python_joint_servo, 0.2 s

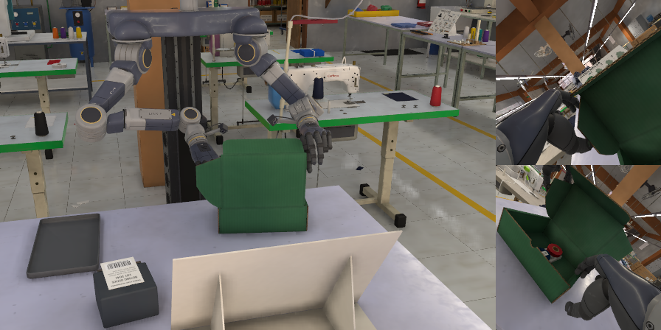R joints 37 57 -113 112 -4 -78 88, 457 -51 83, 30 2 -95, 95 8 30, 56, tips 15 11 124, 24 82 125, 6 83 125, -10 40 67, -21 39 60. L joints 51 46 -74 91 16 -32 30, 654 178 195, 60 -13 -79, -77 17 -61, 62, tips 18 -8 125, 24 -85 125, 6 -85 125, -9 -40 66, -22 -39 60. Torso joints 701. Base. Camera 1885 -482 732, -87 33 -36, 35 94 0
right.servo_j([0.650, 0.994, -1.977, 1.955, -0.070, -1.358, 1.544])
right.gripper.move(0.056)
right.move_thumb(0.015, 0.011, 0.124)
right.move_index(0.024, 0.082, 0.125)
right.move_middle(0.006, 0.083, 0.125)
right.move_ring(-0.010, 0.040, 0.067)
right.move_little(-0.021, 0.039, 0.060)
left.servo_j([0.897, 0.809, -1.288, 1.593, 0.277, -0.555, 0.519])
left.gripper.move(0.062)
left.move_thumb(0.018, -0.008, 0.125)
left.move_index(0.024, -0.085, 0.125)
left.move_middle(0.006, -0.085, 0.125)
left.move_ring(-0.009, -0.040, 0.066)
left.move_little(-0.022, -0.039, 0.060)
torso.move(0.701)
base.move(0.000, 0.000, 0.000)

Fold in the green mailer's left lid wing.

right.servo_j([0.648, 0.993, -1.974, 1.929, -0.029, -1.333, 1.532])
right.move_middle(0.007, 0.081, 0.127)
right.move_little(-0.021, 0.040, 0.059)
left.servo_j([0.860, 0.758, -1.253, 1.619, 0.189, -0.604, 0.552])
left.move_thumb(0.019, -0.008, 0.124)
left.move_middle(0.006, -0.086, 0.125)
left.move_little(-0.021, -0.039, 0.060)
